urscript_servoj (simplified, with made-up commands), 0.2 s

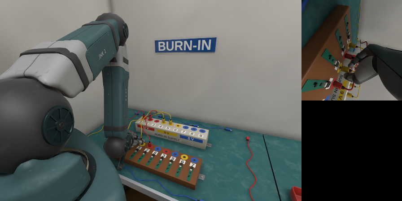R joints -35 64 137 -86 -66, 424 224 59, 82 -10 -56, 14 99 3, 8, tips 15 31 124, 17 65 126, 7 44 68. Torso joints 734. Base. Camera 62 -236 508, 64 66 -39, 70 -71 -6
servoj([-0.6091, 1.1224, 2.3901, -1.4940, -1.1550])
rq_move(233)
set_thumb([0.015, 0.031, 0.124])
set_index([0.017, 0.065, 0.126])
set_middle([0.007, 0.044, 0.068])
set_torso([0.734])
set_base([0.000, 0.000, 0.0000])

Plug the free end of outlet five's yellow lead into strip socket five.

servoj([-0.6186, 1.1737, 2.3819, -1.6119, -1.2639])
rq_move(232)
set_thumb([0.015, 0.030, 0.124])
set_index([0.016, 0.064, 0.125])
set_middle([0.007, 0.044, 0.073])
set_base([0.000, 0.000, 0.0002])
